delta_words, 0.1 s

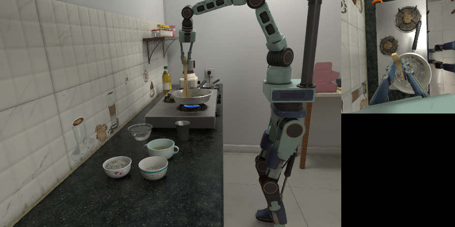R 85 124 1500, -7 96 28, 100 7 2, 20. Base. Camera 501, -2 29 96, 100 6 0

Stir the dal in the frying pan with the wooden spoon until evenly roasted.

R right 18 down 2 near 5 tipnear 1 ccw 2 tipright 5 close 20 B500500500
